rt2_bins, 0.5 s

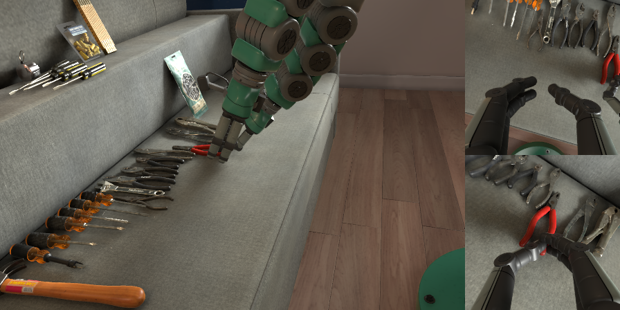R 764 -22 18, 71 11 -70, 44 -84 31, 0, tips 0 -2 142, 12 3 144, -12 12 146. L 694 173 110, 41 10 -91, 24 -97 -1, 17, tips 0 17 145, 12 -17 147, -12 -17 147. Camera 422 784 445, 33 -82 -46, -94 -33 -8

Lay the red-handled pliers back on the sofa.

0 178 126 128 127 128 127 255 128 128 128 128 128 128 128 128 128 128 128 128 128 128 128 220 128 128 128 128 128 128 128 128 128
